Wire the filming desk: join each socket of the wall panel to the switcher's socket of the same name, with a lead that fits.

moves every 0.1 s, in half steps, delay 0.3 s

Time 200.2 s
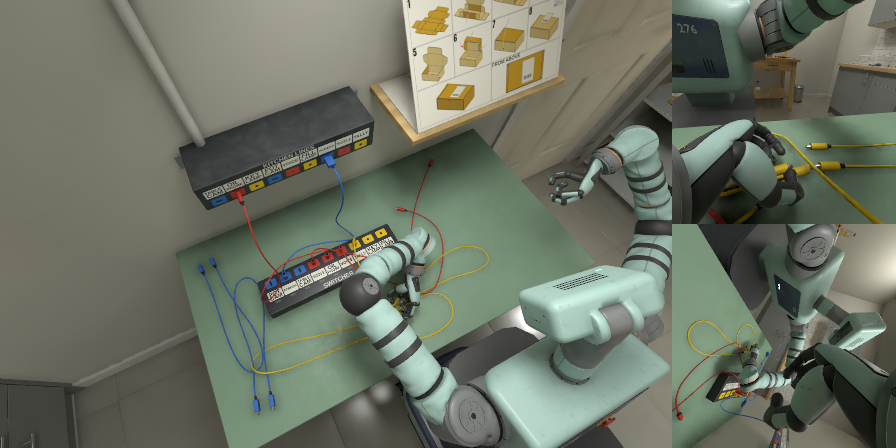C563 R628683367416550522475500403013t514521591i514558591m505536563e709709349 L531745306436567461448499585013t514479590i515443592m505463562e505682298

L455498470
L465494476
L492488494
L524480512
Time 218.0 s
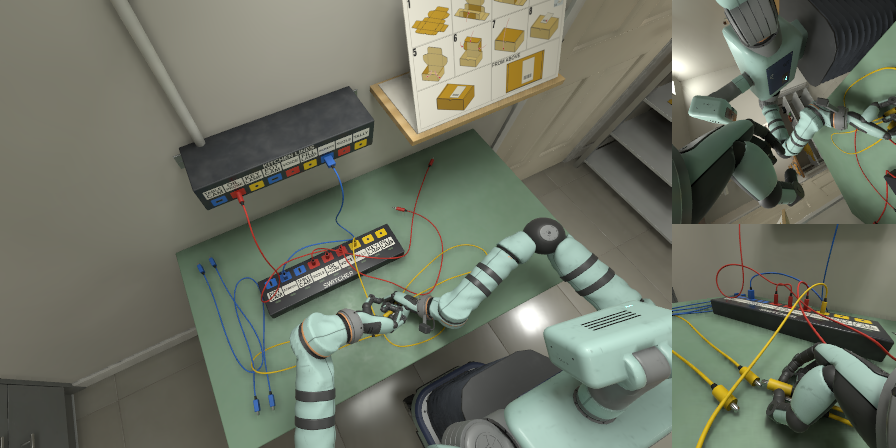C563 R528748305444576467449500586003t515526590i517545592m506538553e623691338 L522684297536550579409500542013t514479591i515443592m505463563e492675204

R515450489470520511500
R517462486459530515500
R518472484451536519500
R520478485449536520500t501506497e514536512
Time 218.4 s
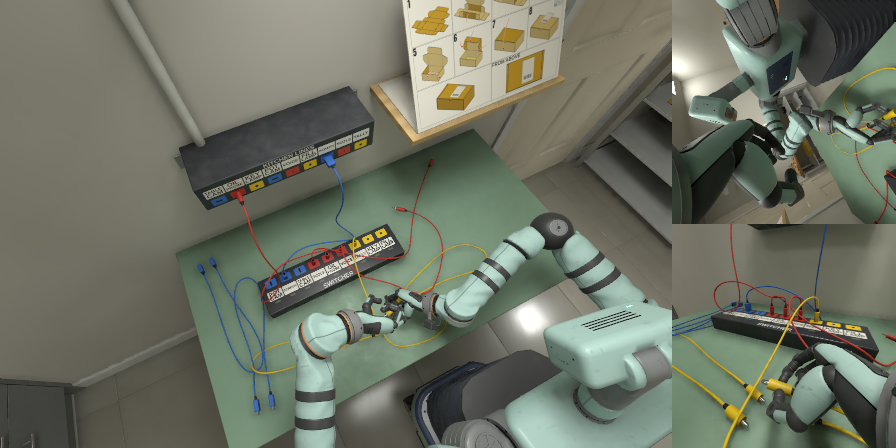C563 R529737304438569463457509590003t515526590i517545592m506538553e626688340 L522684297536550579409500542013t514479591i515443592m505463563e492675204

R519482487451534519500e509510505
R516484490455532517500e504486501
R514484493459530515500e501476498
R511486496460528513500e501472496
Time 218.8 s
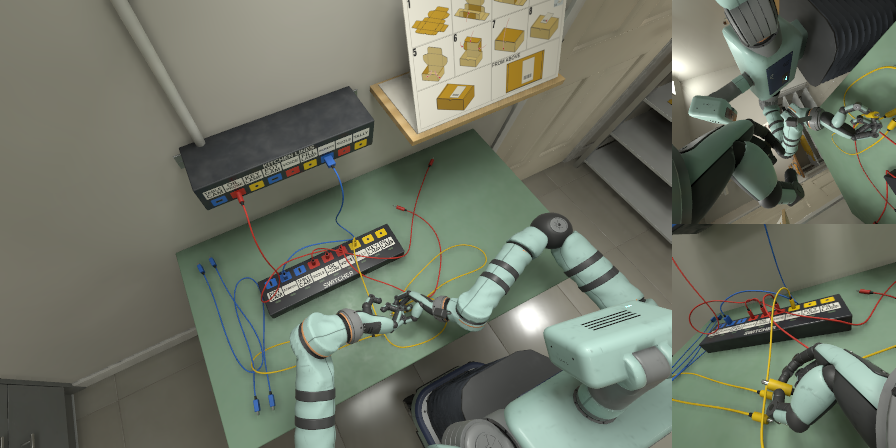C563 R533732301419544461479540589003t514526590i517545592m506538553e629693342 L522684298536550579409500542013t514479591i515443592m505463563e492675204

R508488499461526512500e501472496
R510488501463524513500e501474496
R510490501463526513500e501472496
R507488504460528513500e498472493 L503496500
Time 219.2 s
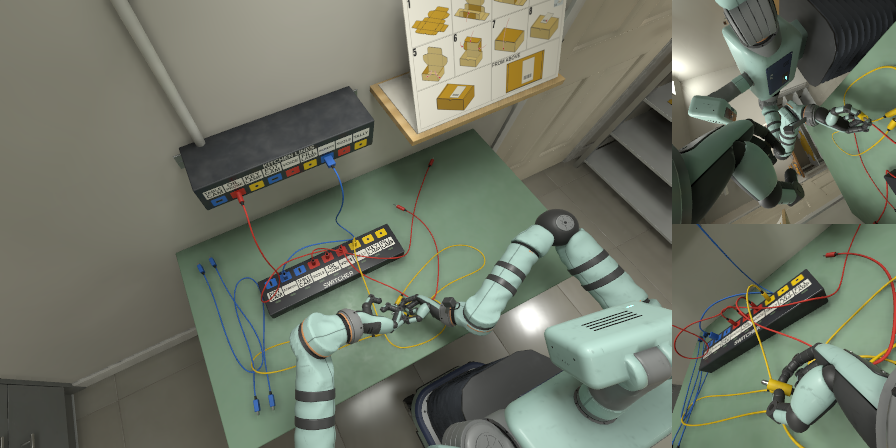C563 R534729300408524469492565576003t514526590i517545592m506538553e629686341 L522684297536550579409500542013t514479591i515443592m505463563e493675204

R508488506457528514500e499468492
R508488509452532514500e501462490
R505486512447534516500t502507496i501491494e499452483
R504488517443536518500t502509495i501489492e499458483
